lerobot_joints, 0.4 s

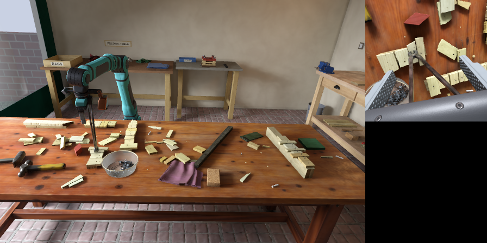R joints 6 16 73 -6 103 -104, 765 -96 1029, -24 -8 -97, -96 -11 24, 104. Base. Camera 1882 379 1543, -90 3 -44, 2 100 4
{"j1.pos": 6.0, "j2.pos": 16.2, "j3.pos": 73.2, "j4.pos": -6.0, "j5.pos": 103.5, "j6.pos": -103.7, "grip.pos": 95, "forward.pos": 0.0, "left.pos": 0.0, "turn_left.pos": 0.0}

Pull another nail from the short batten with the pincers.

{"j1.pos": 4.3, "j2.pos": 15.6, "j3.pos": 74.5, "j4.pos": -5.7, "j5.pos": 102.9, "j6.pos": -101.9, "grip.pos": 95, "forward.pos": 0.0, "left.pos": 0.0, "turn_left.pos": 0.0}
